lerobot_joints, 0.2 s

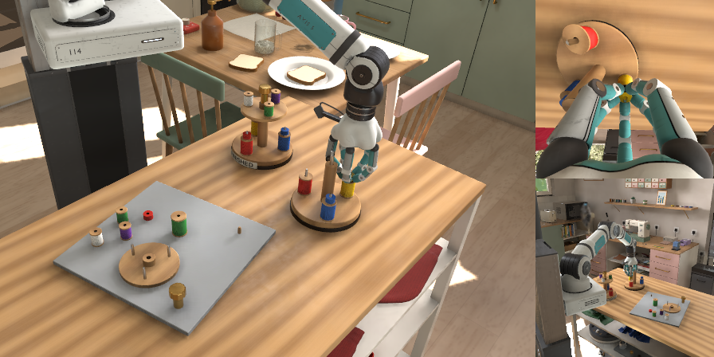R joints -35 66 54 0 59 -22, 639 410 81, 0 0 -100, 54 84 0, 16, tips 0 -15 146, 15 -5 145, 10 14 146, -10 14 146, -14 -5 146. Torso joints 724. Base. Camera 1370 -234 754, -69 41 -59, 48 88 5
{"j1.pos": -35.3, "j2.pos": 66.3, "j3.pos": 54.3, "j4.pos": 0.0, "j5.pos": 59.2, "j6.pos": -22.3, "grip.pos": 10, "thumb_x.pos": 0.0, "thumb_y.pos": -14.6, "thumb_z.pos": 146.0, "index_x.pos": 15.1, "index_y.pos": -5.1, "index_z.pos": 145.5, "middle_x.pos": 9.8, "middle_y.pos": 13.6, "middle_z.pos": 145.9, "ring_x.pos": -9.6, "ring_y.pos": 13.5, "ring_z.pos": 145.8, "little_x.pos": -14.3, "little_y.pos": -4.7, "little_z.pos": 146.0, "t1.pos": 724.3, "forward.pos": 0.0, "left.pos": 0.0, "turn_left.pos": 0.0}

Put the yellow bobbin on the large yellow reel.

{"j1.pos": -35.3, "j2.pos": 66.5, "j3.pos": 54.1, "j4.pos": -0.1, "j5.pos": 59.4, "j6.pos": -21.9, "grip.pos": 10, "thumb_x.pos": 0.0, "thumb_y.pos": -15.6, "thumb_z.pos": 146.0, "index_x.pos": 16.1, "index_y.pos": -5.2, "index_z.pos": 145.5, "middle_x.pos": 10.8, "middle_y.pos": 13.3, "middle_z.pos": 145.9, "ring_x.pos": -10.5, "ring_y.pos": 13.3, "ring_z.pos": 145.8, "little_x.pos": -15.2, "little_y.pos": -4.7, "little_z.pos": 145.9, "t1.pos": 724.3, "forward.pos": -0.2, "left.pos": -0.2, "turn_left.pos": 0.0}
